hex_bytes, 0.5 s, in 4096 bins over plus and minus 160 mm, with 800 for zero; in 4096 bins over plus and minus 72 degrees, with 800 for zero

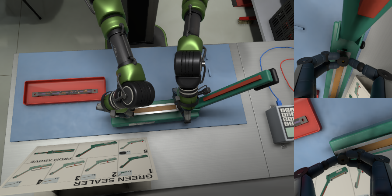R -57 806 211, 1 100 -1, 99 -1 -11, 17, tips 0 -19 128, 12 15 129, -12 14 129. L 176 805 240, 0 100 3, 24 2 -97, 16, tips 0 19 129, 12 -15 130, -12 -13 130. Base. Camera 1756, 6 95 32, 100 -6 0

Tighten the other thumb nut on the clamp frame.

7FF8057FB8087F4843FCE80080080080080080080080080080A8018007F9800846FD2800800800800800800800800800800800800
